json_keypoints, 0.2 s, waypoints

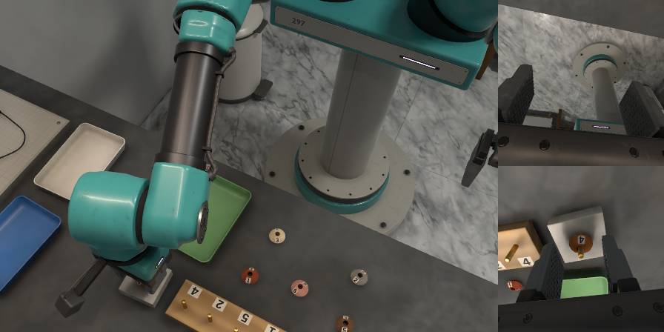R 843 -116 54, 0 0 -100, 0 -100 0, 44. L 580 298 223, 0 0 -100, 0 -100 0, 94. Camera 1015 152 744, -50 -25 -83, -46 89 0
{"right": {"points": [843.2, -115.8, 173.5, 843.4, -83.5, 53.5, 843.3, -147.9, 53.5]}, "left": {"points": [580.2, 298.5, 342.7, 580.1, 241.5, 222.8, 580.2, 355.5, 222.7]}}

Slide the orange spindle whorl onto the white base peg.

{"right": {"points": [836.7, -115.8, 219.5, 836.7, -83.5, 99.5, 836.7, -148.0, 99.5]}, "left": {"points": [580.0, 298.3, 342.9, 580.0, 241.3, 223.0, 580.0, 355.3, 222.9]}}
